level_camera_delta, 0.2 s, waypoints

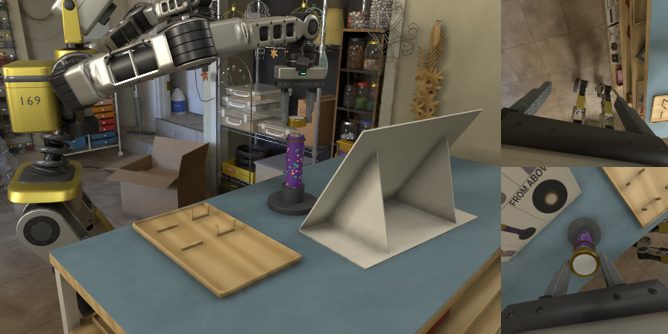R 116 209 999, 0 100 0, -98 0 -18, 48. L -159 128 1402, 0 100 0, 31 0 -95, 110. Base. Camera 441, 1 32 95, 100 -2 0

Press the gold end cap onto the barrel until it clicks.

R501500499500500500490 L500500500 B500500500
